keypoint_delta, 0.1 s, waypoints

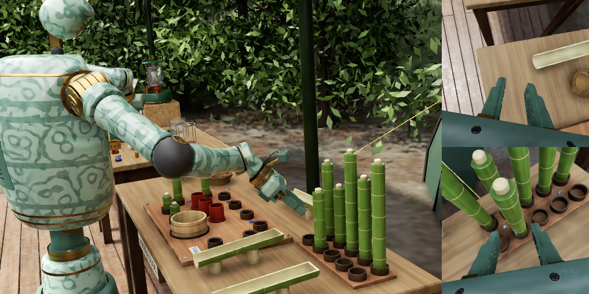R 172 516 1392, 72 70 -3, -5 1 -100, 45. L -370 372 2091, 5 88 48, 100 -1 -9, 28. Base. Camera 660, -2 23 97, 100 8 0

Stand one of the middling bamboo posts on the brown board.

R517508499
